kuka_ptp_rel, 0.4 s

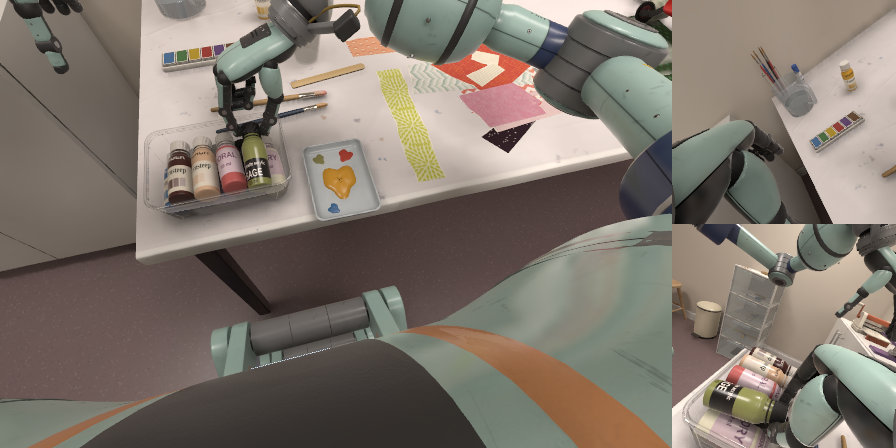R joints 68 29 -70 95 108 -64 -32, 464 25 71, -25 20 -95, -1 98 21, 12, tips 15 27 124, 15 64 125, 7 44 69, -10 41 60. L joints 67 44 -46 113 52 -99 49, 567 215 180, 0 0 -100, -100 0 0, 96, tips 15 12 123, 21 -106 124, 4 -106 125, -13 -107 122. Torso joints 253. Camera 107 -15 437, 43 -11 -90, -24 -97 0

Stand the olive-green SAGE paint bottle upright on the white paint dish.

R: PTP_REL {A1 9.40, A2 -1.20, A3 -1.30, A4 4.39, A5 -1.08, A6 -6.67, A7 8.60}
R: GRIP(0.0)
R: SET_thumb({thumb_x 0.5, thumb_y 0.5, thumb_z 0.1})
R: SET_index({index_x 0.6, index_y 0.5, index_z 0.4})
R: SET_middle({middle_x 0.0, middle_y 0.0, middle_z -1.0})
R: SET_ring({ring_x 0.0, ring_y 1.0, ring_z 0.2})
L: PTP_REL {A1 0.09, A2 -0.08, A3 -0.02, A4 -0.06, A5 0.01, A6 -0.08, A7 0.00}
